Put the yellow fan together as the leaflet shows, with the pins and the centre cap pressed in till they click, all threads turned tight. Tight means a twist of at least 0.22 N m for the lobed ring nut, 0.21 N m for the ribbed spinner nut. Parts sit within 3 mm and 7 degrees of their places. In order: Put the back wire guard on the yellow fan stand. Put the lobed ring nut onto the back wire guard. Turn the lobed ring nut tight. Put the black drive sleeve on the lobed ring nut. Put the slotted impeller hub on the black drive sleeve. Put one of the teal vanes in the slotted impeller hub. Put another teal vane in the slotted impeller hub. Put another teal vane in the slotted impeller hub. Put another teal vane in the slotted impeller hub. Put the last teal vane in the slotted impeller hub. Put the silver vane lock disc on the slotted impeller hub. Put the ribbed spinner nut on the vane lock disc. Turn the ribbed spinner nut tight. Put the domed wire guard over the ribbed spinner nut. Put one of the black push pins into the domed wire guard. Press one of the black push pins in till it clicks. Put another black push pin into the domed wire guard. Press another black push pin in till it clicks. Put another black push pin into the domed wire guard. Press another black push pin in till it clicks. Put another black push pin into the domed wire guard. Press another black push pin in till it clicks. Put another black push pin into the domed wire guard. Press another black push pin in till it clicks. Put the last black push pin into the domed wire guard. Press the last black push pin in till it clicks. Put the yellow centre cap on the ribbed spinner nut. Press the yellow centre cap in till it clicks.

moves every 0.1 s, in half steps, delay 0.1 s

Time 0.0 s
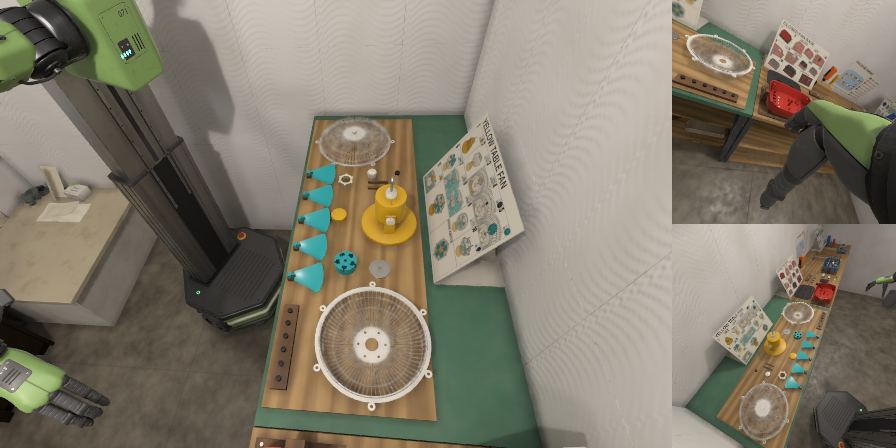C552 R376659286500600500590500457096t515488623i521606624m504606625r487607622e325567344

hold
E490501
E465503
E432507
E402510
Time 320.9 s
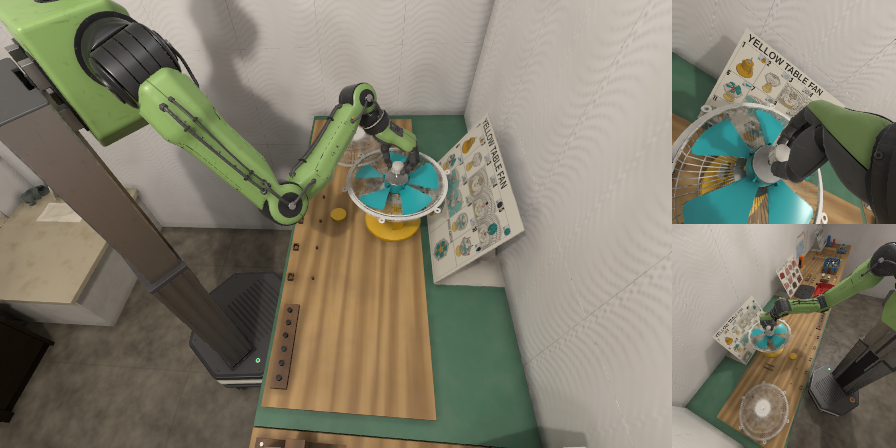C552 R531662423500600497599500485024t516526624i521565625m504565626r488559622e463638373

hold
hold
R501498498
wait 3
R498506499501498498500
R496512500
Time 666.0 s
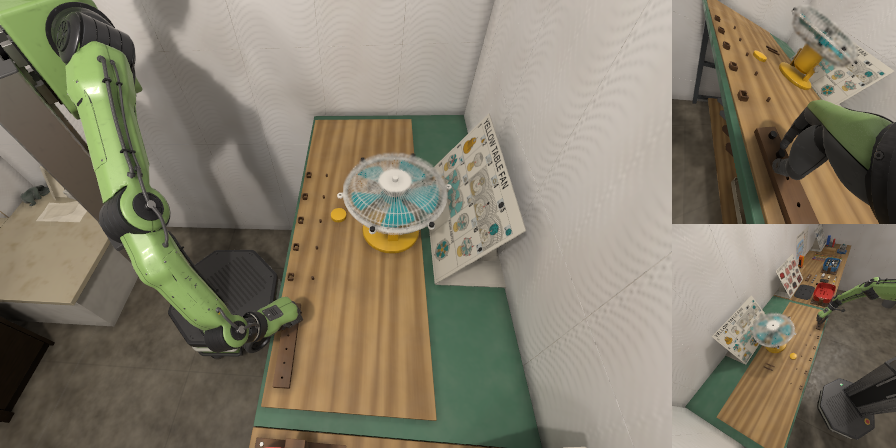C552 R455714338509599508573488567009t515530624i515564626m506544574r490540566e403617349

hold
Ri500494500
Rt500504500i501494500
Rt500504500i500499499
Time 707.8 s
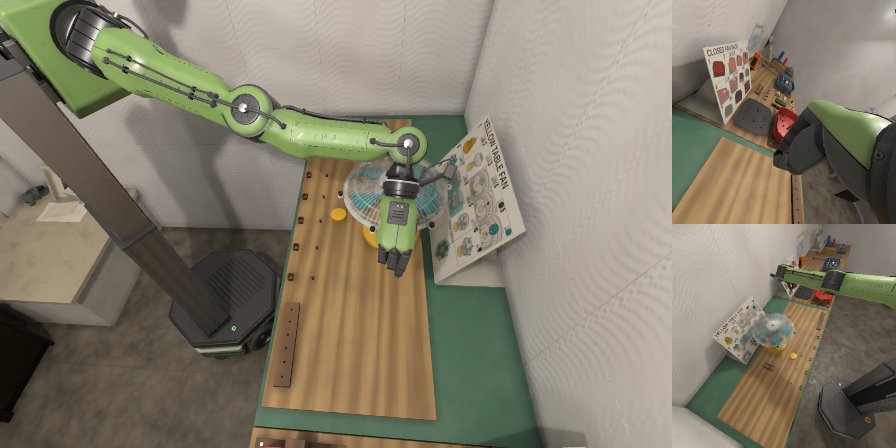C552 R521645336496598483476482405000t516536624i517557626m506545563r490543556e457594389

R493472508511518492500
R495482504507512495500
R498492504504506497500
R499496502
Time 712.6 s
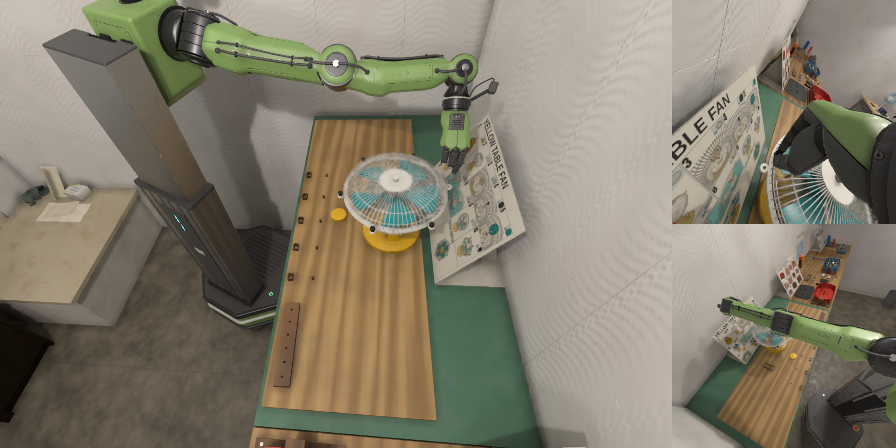C552 R565659415503600492482493402000t517535625i516557626m506545563r490543556e494609452

R496512499500502500500
R496518499
R497522500
R498522499
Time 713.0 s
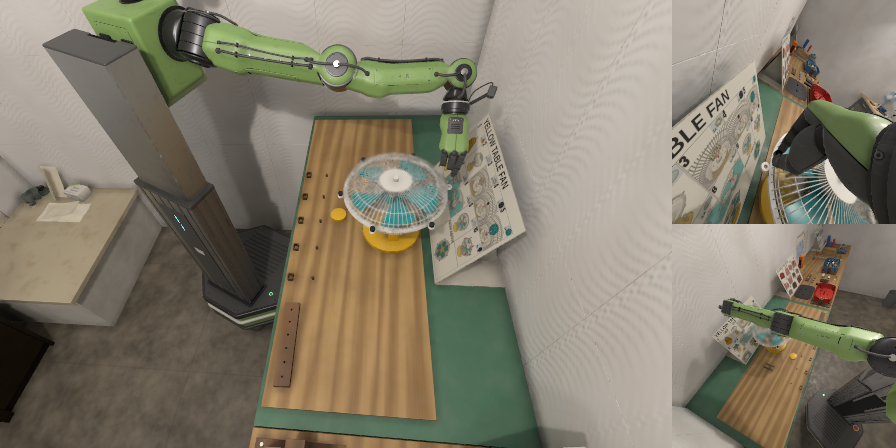C552 R565661415503600492481493402001t517535625i516556626m506545563r490543556e494610452

R500520500500498500500t501517494
R500512500
hold
hold
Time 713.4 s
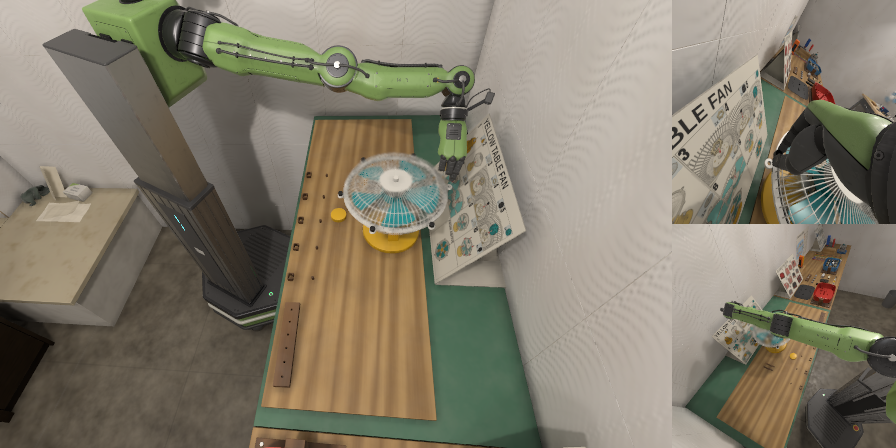C552 R565665415503600492482493402000t517535625i516556626m506545563r490543556e494611453

R500502500504498501500
R498506499507494504500
R498508499510494504500
R500510497509494502500t500517494
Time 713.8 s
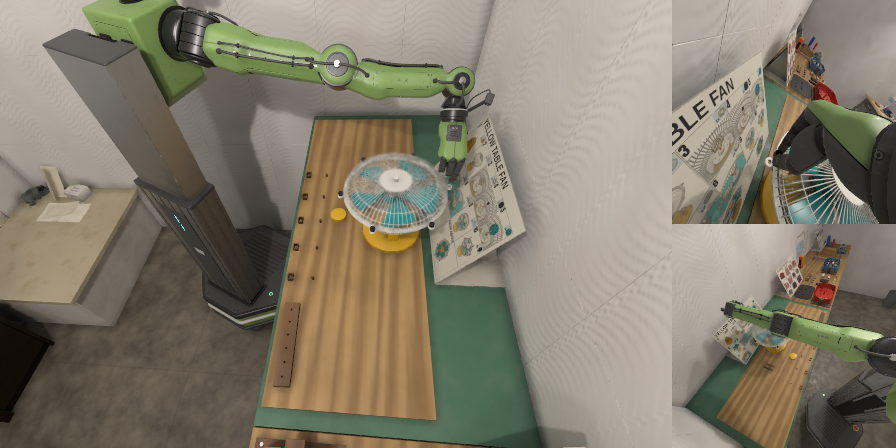C552 R565666414501600496485496401000t517535625i516556626m506545563r490543556e494610453

R498510499506494502500
R500512500504494501500
R500512500502496501500
R500510500
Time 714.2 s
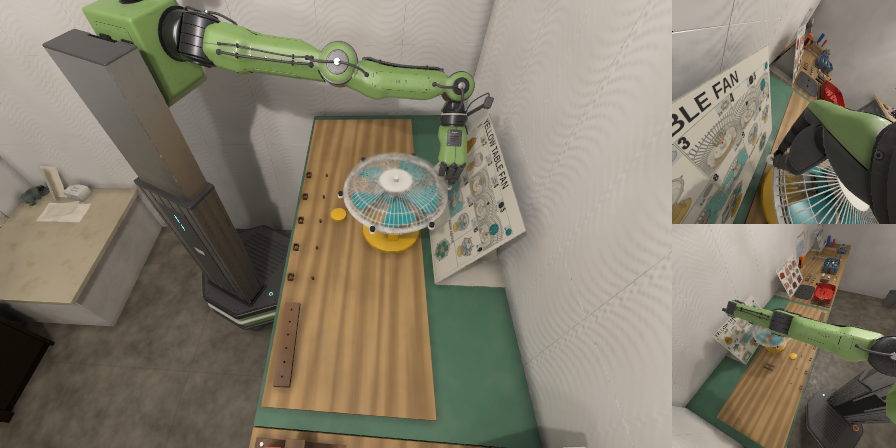C552 R565668414500600501489501401000t516535625i516556626m506545563r490543556e495608454

R499506502
hold
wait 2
R501500498498500499500
R503502500498498499500
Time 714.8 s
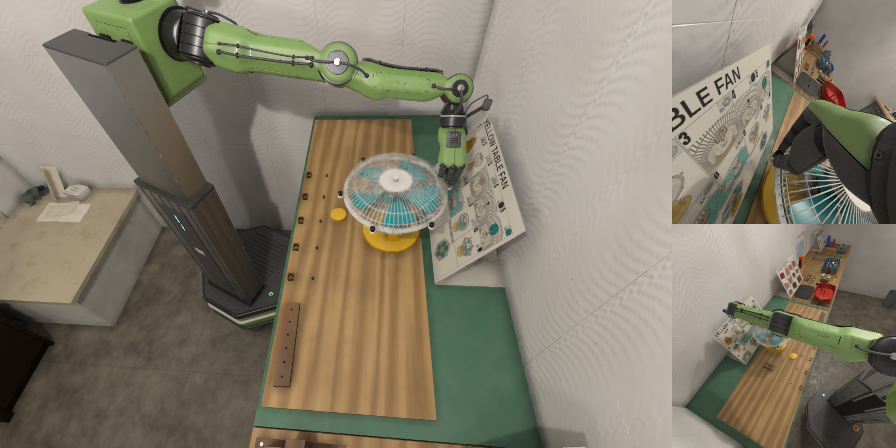C552 R564670414500600500489500401000t516535625i516556626m506545563r490543556e495608454

R502506501
R500508500
R500508500497498500500
R500508500t501514495i502489495m500501500
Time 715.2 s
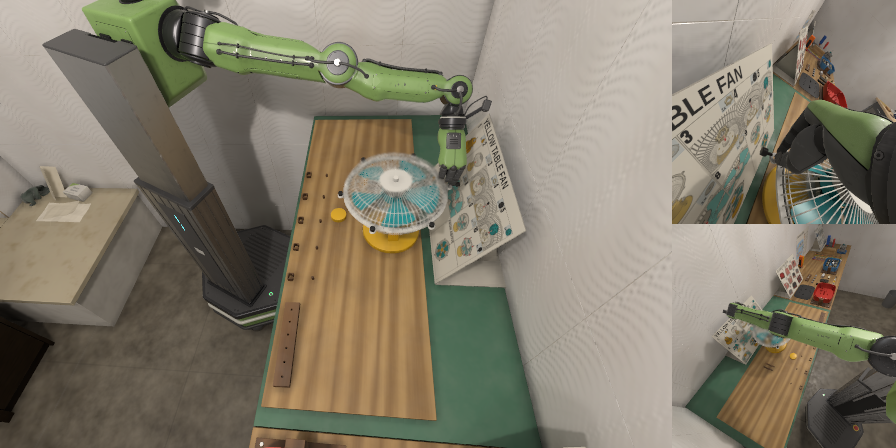C552 R565671414500600499490499400000t516540623i517550623m506545563r490543556e495609454

R500506503t499499501i499503502m500499511r500497510
R500506503t499501501i499501502
R500506503500498500500t500502501i500500501
Rt500503500
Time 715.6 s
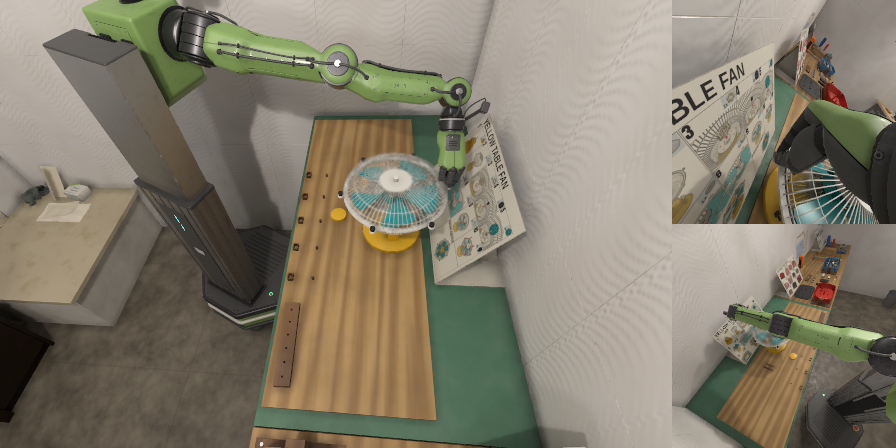C552 R565672415500600498491498400000t515539624i516553626m506543571r490540563e495610455

R500502500t501508497i502492497r500500499
R500502500498500499500m500500498r500500498
Ri501491497m500500497r500500497
Rm500500497r500500497
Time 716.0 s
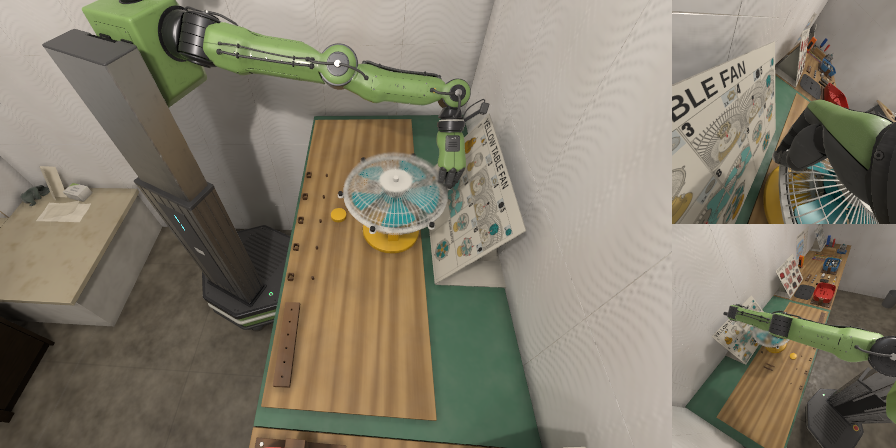C552 R565673415500600498492498400000t515540624i517552626m506544574r490540565e494610455

R500500500m500500497r500501498
Rt501507498
hold
Rr500500499
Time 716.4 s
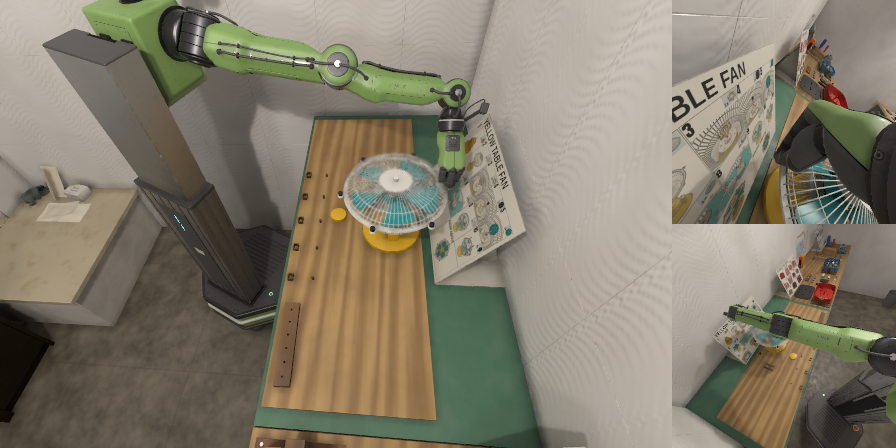C552 R565673414501600498492498400000t515540624i517551625m506544570r490541562e494610455

hold
hold
hold
hold
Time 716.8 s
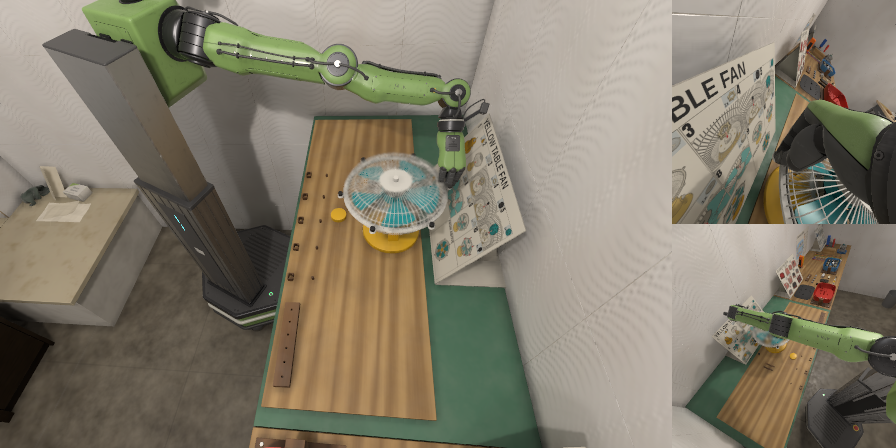C552 R565673414501600498492498400000t515541624i517551625m506544569r490541561e494610455

hold
hold
hold
hold
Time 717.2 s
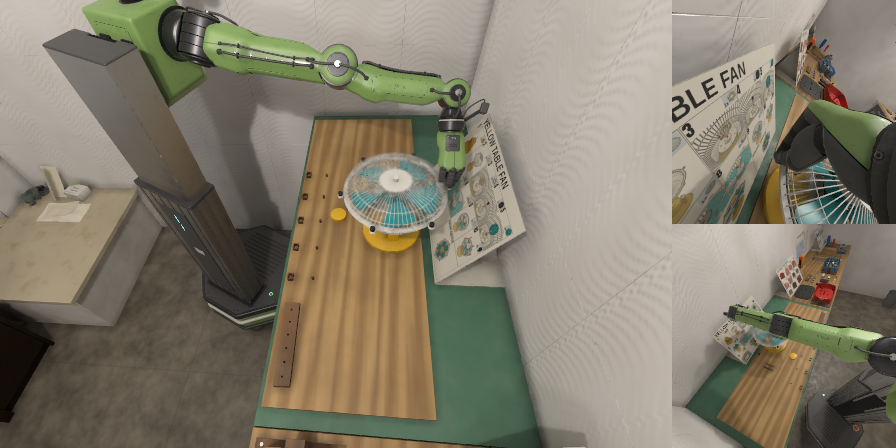C552 R565673414501600498492498400000t515541624i517551625m506544569r490541561e494610455

hold
hold
hold
hold
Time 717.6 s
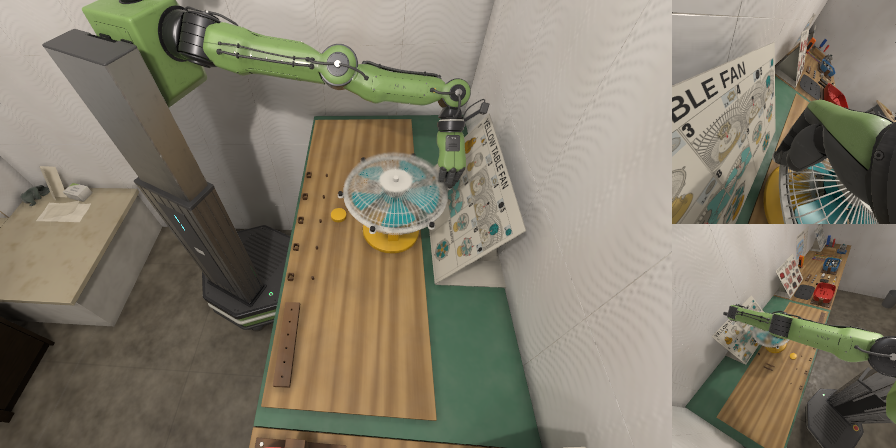C552 R565673414501600498492498400000t515541624i517551625m506544569r490541561e494610455

hold
R502484501503502500500
R503468500505506497500
R504452498508508497500t501508497m500500499
